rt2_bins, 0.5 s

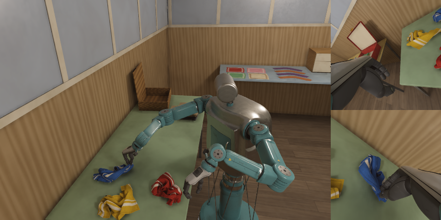R 684 -194 94, 1 0 -100, 60 -80 0, 0, tips 13 38 125, 22 49 125, 5 51 126. L 544 330 233, 1 0 -100, -100 0 -1, 29, tips 15 -25 124, 21 -69 125, 4 -69 125. Base. Camera 995 1028 1040, -38 -82 -43, -90 44 -3

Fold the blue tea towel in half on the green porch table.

0 130 127 145 127 129 132 255 128 128 128 128 128 128 128 128 128 128 128 128 128 128 128 176 128 128 128 128 128 128 128 128 128 128 128 128
